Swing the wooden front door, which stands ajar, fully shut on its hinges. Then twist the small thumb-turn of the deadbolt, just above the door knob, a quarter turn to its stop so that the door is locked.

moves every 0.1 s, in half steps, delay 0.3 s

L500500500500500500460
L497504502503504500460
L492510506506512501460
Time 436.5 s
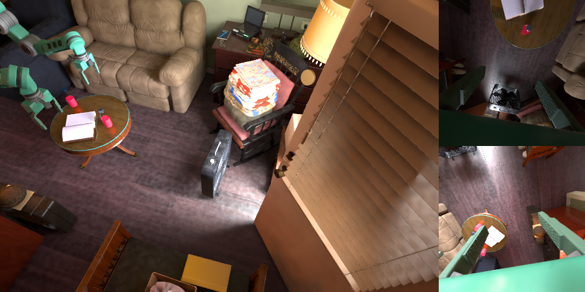C555 R305721448500600500471500404104e216678474 L305753565500600500529500596104e219716594

L485520514513524500500
L478528521520536500500
L467538532529554506460
L457544542537570510460
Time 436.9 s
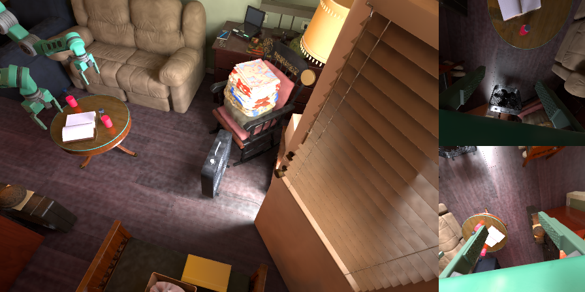C555 R305721448500600500471500404104e216678474 L304754566500600502534498594104e218716594

L453544550542580513460
L452538553548584517460
L457526552548582521467
L462518553549582526500
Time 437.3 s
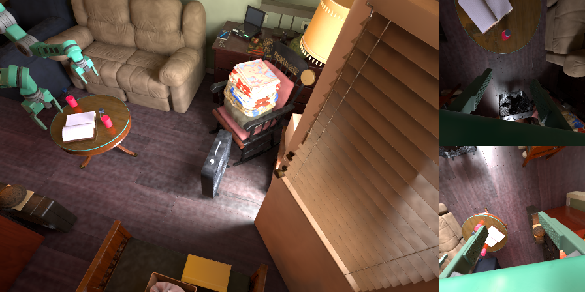C555 R305721448500600500471500404104e216678474 L297761573501597523566483573072e213718595

L464510552550582530500
L467502552552580533500
L471492549553578538500
L475484546557576543500
